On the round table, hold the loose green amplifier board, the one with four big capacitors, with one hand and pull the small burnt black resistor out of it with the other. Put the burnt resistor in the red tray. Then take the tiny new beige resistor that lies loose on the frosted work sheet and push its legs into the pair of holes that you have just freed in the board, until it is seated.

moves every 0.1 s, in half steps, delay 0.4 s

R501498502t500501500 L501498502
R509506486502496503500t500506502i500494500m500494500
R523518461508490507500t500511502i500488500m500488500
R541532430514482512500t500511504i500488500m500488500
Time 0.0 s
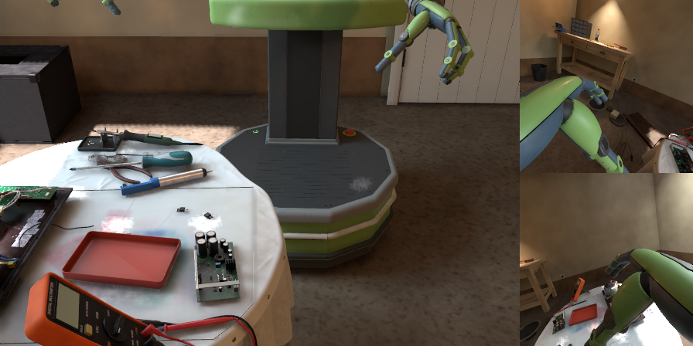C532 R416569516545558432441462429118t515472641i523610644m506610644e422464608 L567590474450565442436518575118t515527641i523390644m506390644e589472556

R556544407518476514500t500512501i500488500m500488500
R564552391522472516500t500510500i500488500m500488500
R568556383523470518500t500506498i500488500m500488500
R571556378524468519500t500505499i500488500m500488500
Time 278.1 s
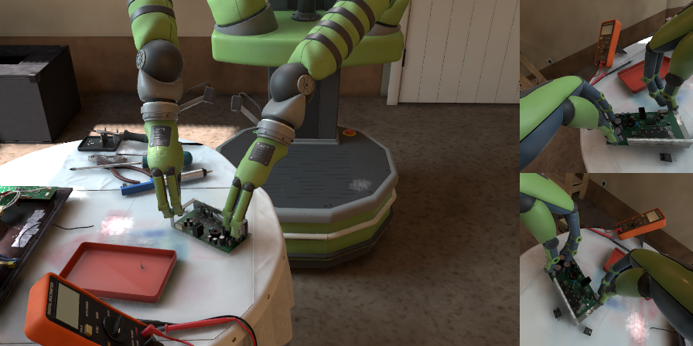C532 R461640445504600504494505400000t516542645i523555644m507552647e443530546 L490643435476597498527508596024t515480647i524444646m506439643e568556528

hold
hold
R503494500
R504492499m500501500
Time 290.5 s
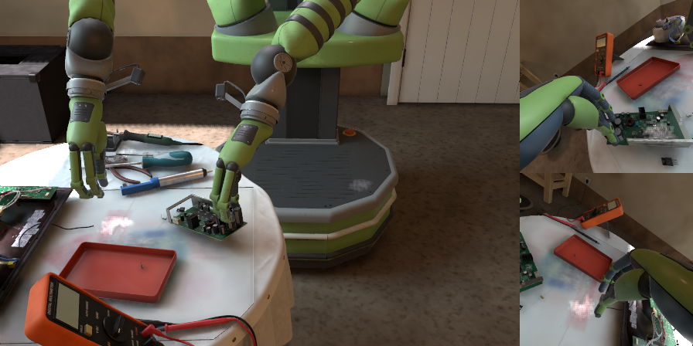C532 R428631448500600500488500401025t515521647i524561644m506561644e426527557 L487637435486599491532513594024t515481647i524445646m506439643e562549531

L508518501507496510500
L508518501
L504516502
L502510503501500502500
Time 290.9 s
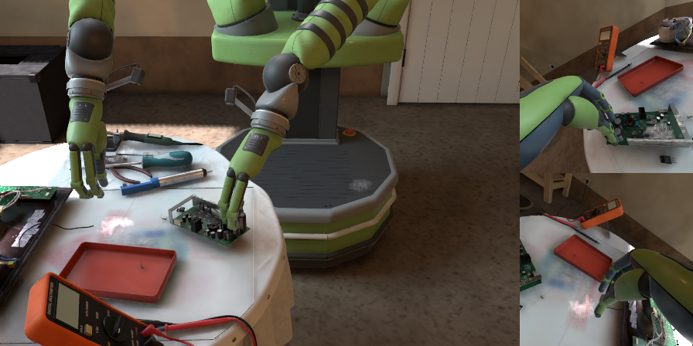C532 R428631448500600500488500401025t515521647i524561644m506561644e426527557 L489640435479598496528510596024t515481647i524445646m506439643e566553530

hold
hold
L502504503
hold
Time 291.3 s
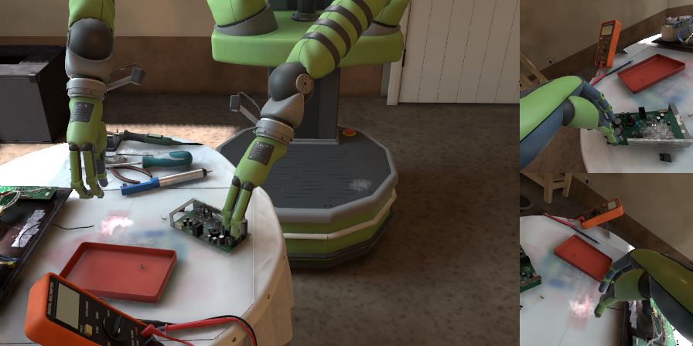C532 R428631448500600500488500401025t515521647i524561644m506561644e426527557 L489643435477597498527509596024t515481647i524445646m506439643e567555529

hold
R517504503500504500500
R534510502498508501500
R556520501498512501500
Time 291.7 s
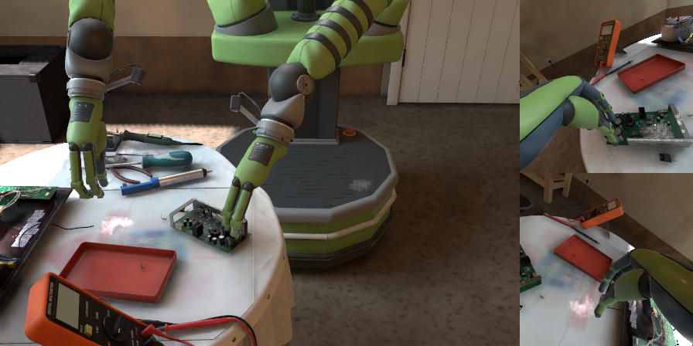C532 R428631448500600500488500401025t515521647i524561644m506561644e426527557 L489643435476597498527508596024t515481647i524445646m506439643e567555529

R568524502497516502500
R576528501497518502500
R577528503497520502500
R574526503498518504500
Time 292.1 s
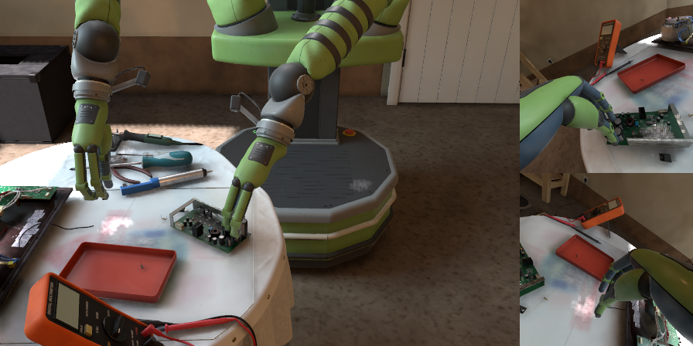C532 R432633448500600499484499401025t515521647i524561644m506561644e432525554 L489643435476597498527508596024t515481647i524445646m506439643e568555529

R567526503498516504500e616502469
R558522502498514504500e599508476 L502504503
R546524501498512501500e582516479
R532526499e561522482
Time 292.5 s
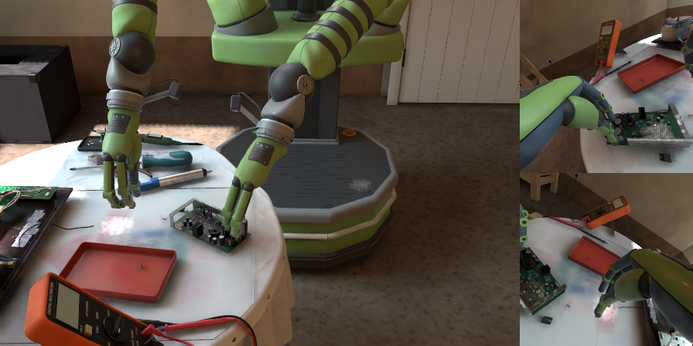C532 R444638448499600498474498404025t515521647i524561644m506561644e453521548 L489643435476597498527508596024t515481647i524445646m506439643e567555529

R518528497498506501500e540526483
R508524497e522524486
R502520499e512520489
R500510497500500500500e501516492
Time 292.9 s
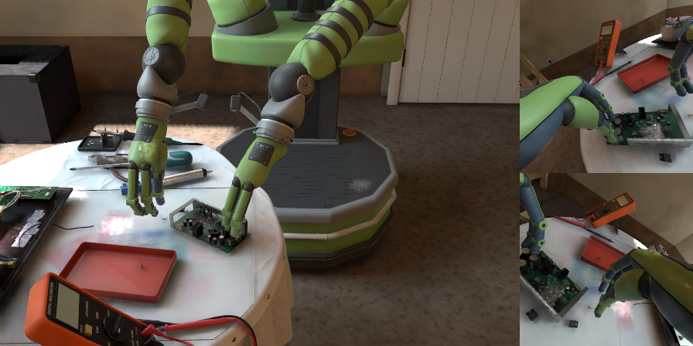C532 R453643448498600497467497406025t515521647i524561644m506561644e468523545 L489643435476597498527508596024t515481647i524445646m506439643e567555529

R500504497
R498502497
R498500497
R498498497
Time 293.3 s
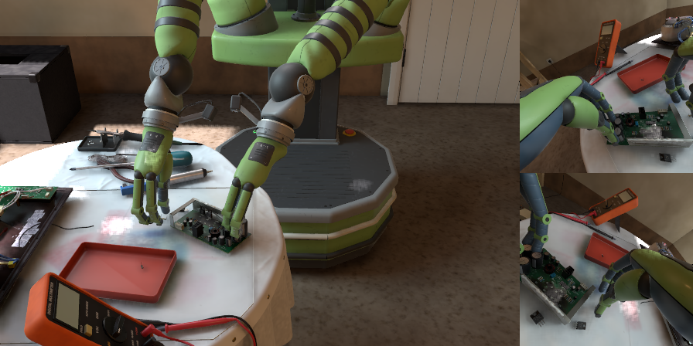C532 R453647447498600497466496406025t515521647i524561644m506561644e471526543 L489643435476597498527508596024t515481647i524445646m506439643e568555529

hold
R498498497
hold
R499498496
